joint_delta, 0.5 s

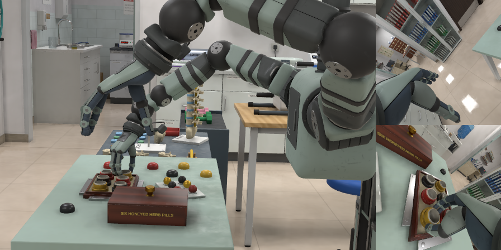R joints 117 41 16 75 -5 -38 -81, 567 -320 37, -4 2 -100, 60 80 -1, 35, tips 12 14 104, 20 62 106, 5 62 105, -8 36 46. L joints 167 61 41 103 74 -15 -54, 468 377 309, 0 0 -100, -100 0 0, 81, tips 13 10 103, 18 -89 104, 3 -89 105, -11 -90 102. Torso joints 676. Base. Camera 329 1215 482, 3 -98 -19, -100 -4 3

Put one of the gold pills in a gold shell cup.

R572517486571543535471507t501498500i500505500m500505500r500498507 L501500500500501499500500 T499 B500500500
